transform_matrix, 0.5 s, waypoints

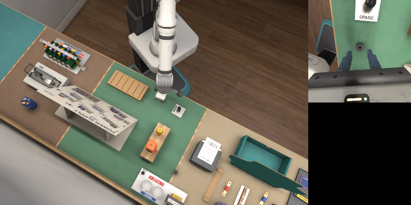R 327 -196 881, 1 0 -100, 54 -84 0, 39. Base. Camera 647 -480 2080, -25 18 -95, 58 82 0
matrix: 0.839 0.544 0.008 0.327 0.544 -0.839 0.003 -0.196 0.008 0.002 -1.000 0.881; gripper: 0.039
base: 0.000 0.000 0.000

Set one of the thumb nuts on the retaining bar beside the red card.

matrix: 0.839 0.545 0.005 0.329 0.545 -0.839 -0.005 -0.196 0.001 0.007 -1.000 0.832
